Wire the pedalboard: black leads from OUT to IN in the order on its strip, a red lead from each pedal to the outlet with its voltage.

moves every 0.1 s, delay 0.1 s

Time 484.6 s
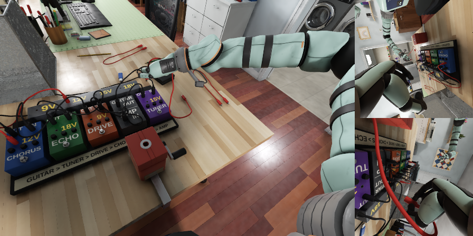C550 R480579353441556559425489435001t515530590i515550591m505538553e585532312 L360548271492564576401501489020t513483591i514438592m505463562e376528175 E476538

R498519498505496498500t500505498
R500514499
R501508499
R501503499
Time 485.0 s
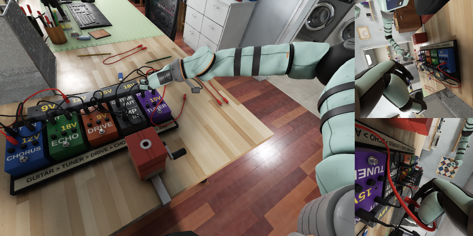C550 R479587352439554559428495430001t515530590i515550591m505538553e583538314 L360548271492564576401501489020t513483591i514438592m505463562e376528175 E476538

R501500499
hold
hold
hold
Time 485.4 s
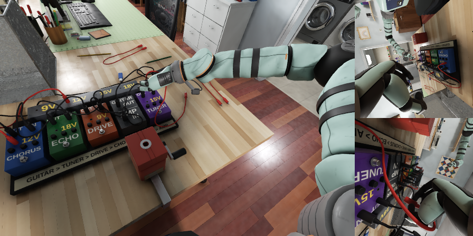C550 R478588352440554559428495430001t515530590i515550591m505538553e583538314 L360548271492564576401501489020t513483591i514438592m505463562e376528175 E476538

hold
hold
hold
hold
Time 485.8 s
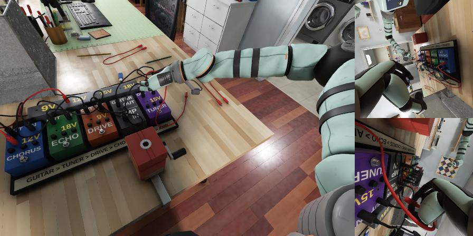C550 R479588352440554559428495430001t515530590i515550591m505538553e583538314 L360548271492564576401501489020t513483591i514438592m505463562e376528175 E476538

hold
R500503500
R499508501
R499514502501500499500
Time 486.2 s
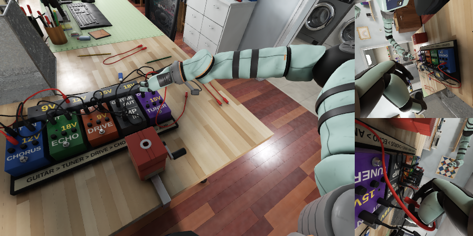C550 R478590353440554559428495430001t515530590i515550591m505538553e582540315 L360548271492564576401501489020t513483591i514438592m505463562e376528175 E476538

R498518503
R499518501
R501515500
R501510499
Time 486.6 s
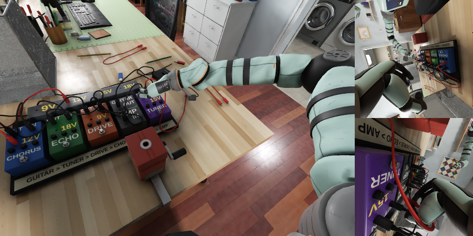C550 R477597353440554559428497430001t515530590i515550591m505538553e581544316 L360548271492564576401501489020t513483591i514438592m505463562e376528175 E476538

R501506499
R501502499
hold
hold
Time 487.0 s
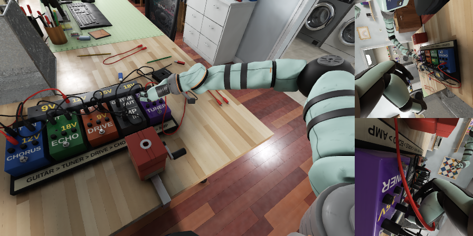C550 R477600353440554559428497430001t515530590i515550591m505538553e580547316 L360548271492564576401501489020t513483591i514438592m505463562e376528175 E476538

R501498499501500499500
R501498499502500498500
R502499498504500496500
R502499498505500494500
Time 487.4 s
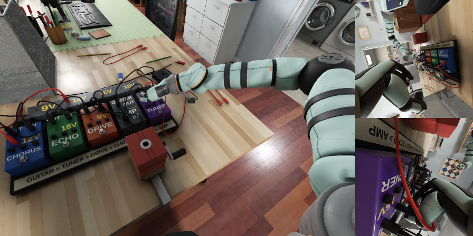C550 R477600353441554560428500430001t515530590i515550591m505538553e580546316 L360548271492564576401501489020t513483591i514438592m505463562e376528175 E476538

R502498498506500494500
R502498497506500494500
R502498498504500495500
R502498499502500497500
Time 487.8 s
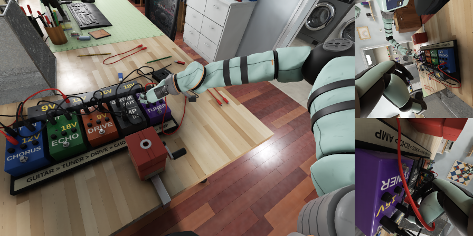C550 R478600353446554565429512431001t515530590i515550591m505538553e578539316 L360548271492564576401501489020t513483591i514438592m505463562e376528175 E476538

hold
hold
hold
R501500498
R502501498
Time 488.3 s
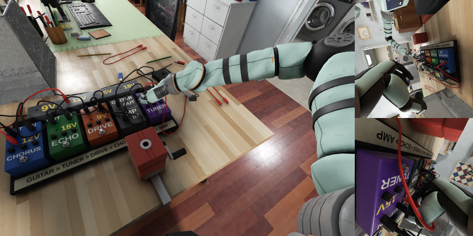C550 R478600353447554566429514431001t515530590i515550591m505538553e577537316 L360548271492564576401501489020t513483591i514438592m505463562e376528175 E476538

R502502498
R501502499
R501502499
R501502499
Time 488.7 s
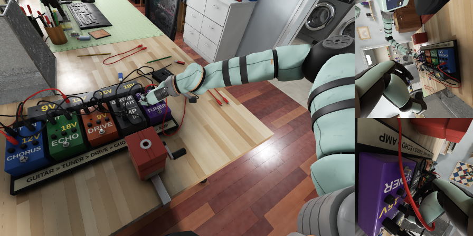C550 R479602352447554566429514431001t515530590i515550591m505538553e577538316 L360548271492564576401501489020t513483591i514438592m505463562e376528175 E476538

R501502499
R501502499t501505498i501495498
R501502499t501507497i501494497
Rt501508497i501493497
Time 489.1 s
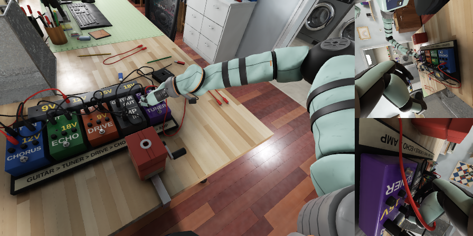C550 R478603352447554566429514431001t514530590i515550591m505538553e577539317 L360548271492564576401501489020t513483591i514438592m505463562e376528175 E476538

Rt502509496i502492496
Ri502491495
Rt502510495i502490495
R502501501
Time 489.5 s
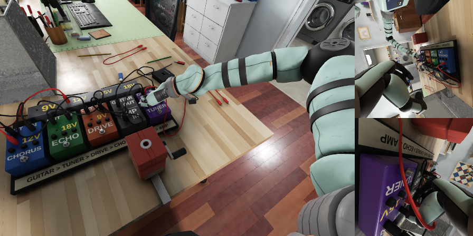C550 R478603352447554566429514431000t514531590i516550591m505538553e577539317 L360548271492564576401501489020t513483591i514438592m505463562e376528175 E476538

R503501502
R503502502
hold
R503503501
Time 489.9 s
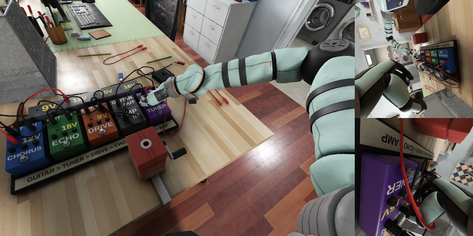C550 R479603353447554565429514431000t513531590i516550592m505538553e577539317 L360548271492564576401501489020t513483591i514438592m505463562e376528175 E476538

hold
hold
R502501502494500504500
R502501502489500507500
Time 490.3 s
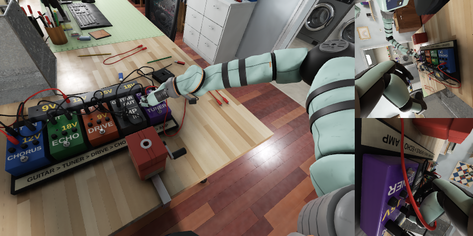C550 R479603353446554565429513431000t513531589i515550592m505538553e577540317 L360548271492564576401501489020t513483591i514438592m505463562e376528175 E476538

R502501502492500505500
R502502501497500502500
hold
hold
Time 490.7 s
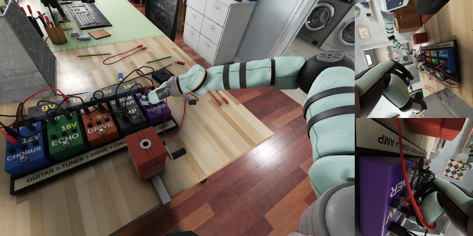C550 R479603353443557559429501430000t513531589i516550592m505538553e579545317 L360548271492564576401501489020t513483591i514438592m505463562e376528175 E476538

hold
hold
R501502501t504516491i503483489m500500501
R500503501t505523484i505477482
R501505501t506524483i506476481
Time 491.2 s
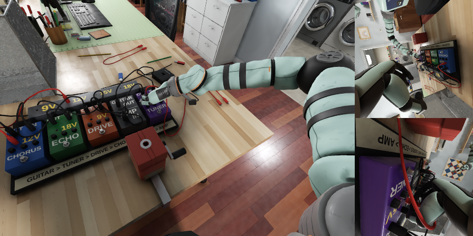C550 R479603353443557559429501430000t513532589i516550592m505538553e579545317 L360548271492564576401501489020t513483591i514438592m505463562e376528175 E476538

R502506501
R502508502i506476481m500500499
R502509502
R503509502
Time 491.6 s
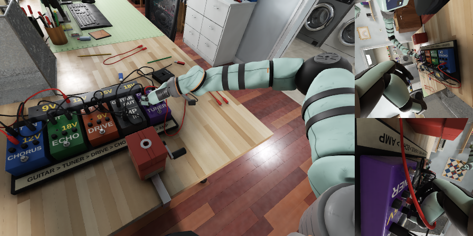C550 R478604354443557559429501430000t511533589i515550592m505538553e579546317 L360548271492564576401501489020t513483591i514438592m505463562e376528176 E476538

R503510501
hold
R503509502
hold
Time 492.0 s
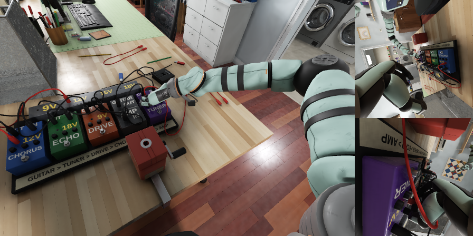C550 R478605354443557559429501430000t509533589i515550592m506538553e579547318 L360548272492564576401501489020t513483591i514438592m505463562e376528176 E476538

hold
R504507502
R505507501
R506507501
R507508501
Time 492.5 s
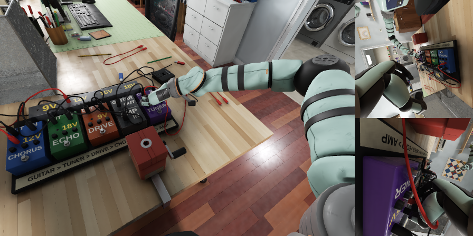C550 R479605354443557559429501430000t509533588i515550592m506538553e579547318 L360548272492564576401501489020t513483591i514438592m505463562e376528176 E476538

hold
R506506501
hold
hold
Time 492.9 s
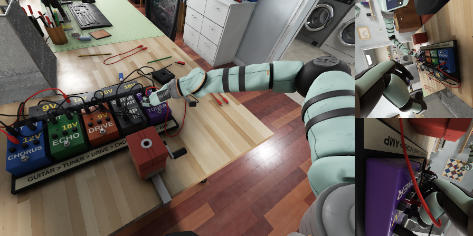C550 R479606354443557559429501430000t510533589i515551592m506538553e580548317 L361548271492564576401501489020t513483591i514438592m505463562e376528176 E476538

R504504501
R502502500
R502500500
R502498500
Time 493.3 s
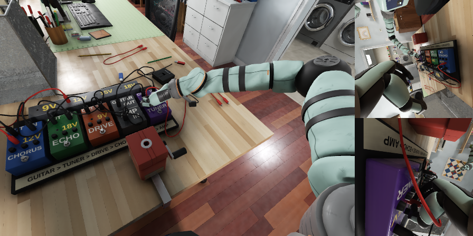C550 R479605353443557559429501430000t510533589i515551592m506538553e580547317 L361548271492564576401501489020t513483591i514438592m505463562e376528175 E476538

R502497500
R503497500
R503497500t507523482i506475480
hold
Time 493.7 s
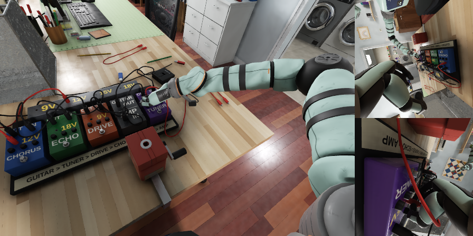C550 R479605353443557559429501430000t512533589i515551592m506538553e580546316 L361548271492564576401501489020t513483591i514438592m505463562e376528175 E476538

hold
Rt506521484i505477482m500500501
Rt504510493i503487491m500499504
Rt502496501i500500498m500499507
Rt502490501i500506499m500501506
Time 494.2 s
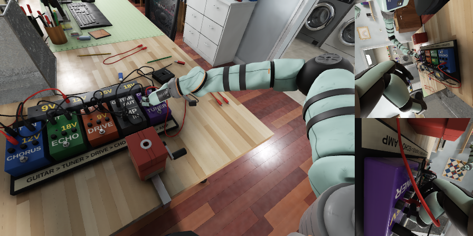C550 R479605353443557559429501430000t513533590i515551592m505537554e580546316 L361548271492564576401501489020t513483591i514438592m505463562e376528174 E476538

Rt501489501i499507499m500500505
Ri499506500m500500504
Rt500497500i499502500
Ri500499500
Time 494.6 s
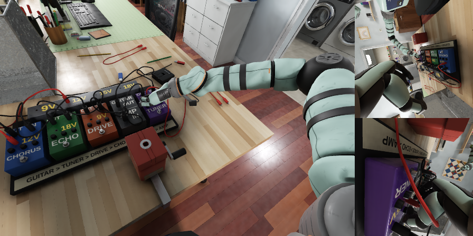C550 R479605353443557559429501430012t514522590i514557591m506537561e579546316 L360548271492564576401501489020t513483591i514438592m505463562e376528175 E476538

R502498498t500501500
R503496497
R505492494
R509488490
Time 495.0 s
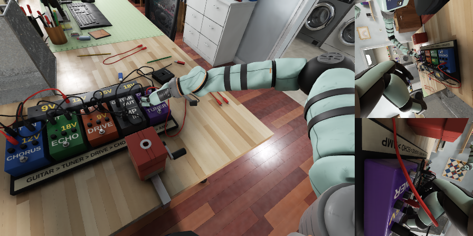C550 R480604352443557559429501430012t514522590i514556591m506537562e580545316 L360548271492564576401501489020t513483591i514438592m505463562e376528175 E476538

R510484486
R510480483
R509475484
R508469487
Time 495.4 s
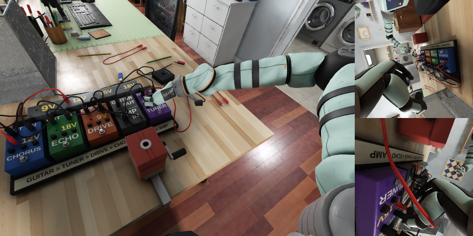C550 R484596346443557560428502430011t514523590i514556591m506537562e586537312 L360548271492564576401501489020t513483591i514438592m505463562e376528175 E476538

R507465490
R505462492
R504467495
R503476497
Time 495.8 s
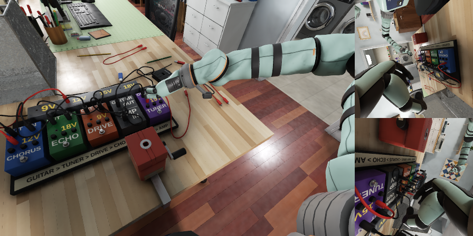C550 R486583342443557560428502430011t514523590i514556591m506537562e589528308 L360548271492564576401501489020t513483591i514438592m505463562e376528175 E476538

R502486498
hold
R501498500
hold
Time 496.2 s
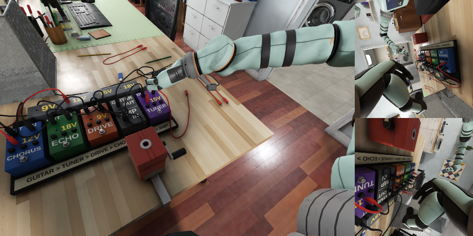C550 R487577342443557559429502430011t514523590i514556591m506537562e590523306 L360548271492564576401501489020t513483591i514438592m505463562e376528175 E476538

hold
R502493498
R503487497
R504477496
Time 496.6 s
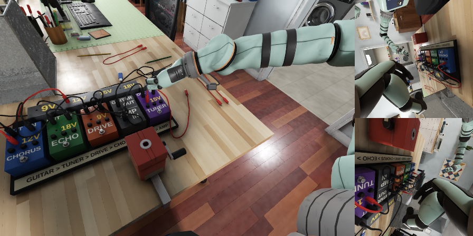C550 R487575341443557559429501430011t514523590i514556591m506537562e590522305 L360548271492564576401501489020t513483591i514438592m505463562e376528175 E476538

R505469495
R506466494
R505467494
R504474496
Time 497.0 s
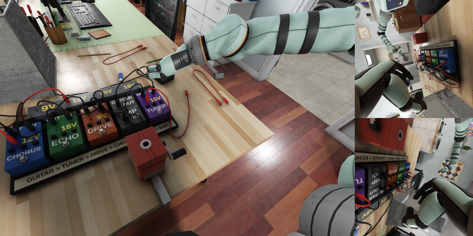C550 R488564340443557559429502430011t514523590i514556591m506537562e592517301 L360548271492564576401501489020t513483591i514438592m505463562e376528175 E476538

R503484498
R502491499
hold
hold
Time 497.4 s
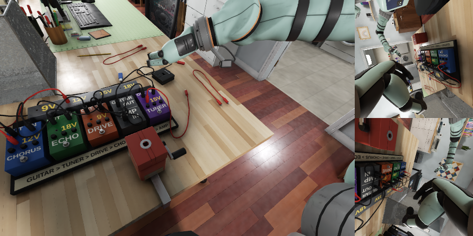C550 R489556339443557559429502430011t514523590i514556591m506537562e594514298 L360548271492564576401501489020t513483591i514438592m505463562e376528175 E476538

hold
B500498504
B501493515
B503485531
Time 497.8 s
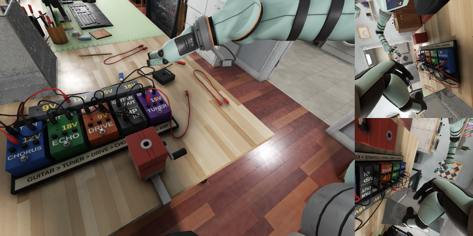C550 R490556339443557559429502430011t514523590i514556591m506537562e594514299 L361548271492564576401501489020t513483591i514438592m505463562e376528175 E476538

B504478546
B505472557
B506468564
B507467567
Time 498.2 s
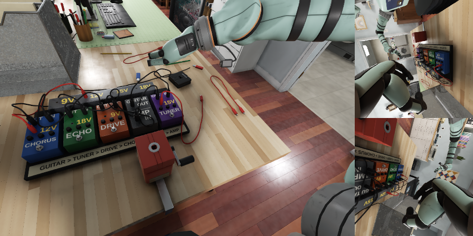C550 R490556339443557559429501430011t514523590i514556591m506537562e594514299 L361548271492564576401501489020t513483591i514438592m505463562e376528175 E476538

B507469566
B506472560
B504476550
B503482536
